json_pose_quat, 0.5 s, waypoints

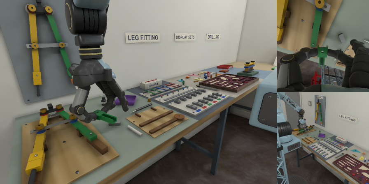R 519 363 85, 0 0 -100, 27 -96 0, 23, tips 0 -26 158, 30 95 176, 0 21 160, -30 95 176. Camera 134 533 297, 71 -62 -33, -67 -74 -4
{"arm": {"position": [0.519, 0.363, 0.085], "rotation": [0.001, -0.991, -0.136, -0.002], "gripper": 0.023, "thumb": [0.000, -0.026, 0.158], "index": [0.030, 0.095, 0.176], "middle": [0.000, 0.021, 0.160], "ring": [-0.030, 0.095, 0.176]}}

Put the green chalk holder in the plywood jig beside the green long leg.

{"arm": {"position": [0.510, 0.370, 0.071], "rotation": [0.000, -0.999, -0.042, -0.003], "gripper": 0.009, "thumb": [0.000, -0.018, 0.155], "middle": [0.000, 0.008, 0.154], "ring": [-0.030, 0.095, 0.177]}}
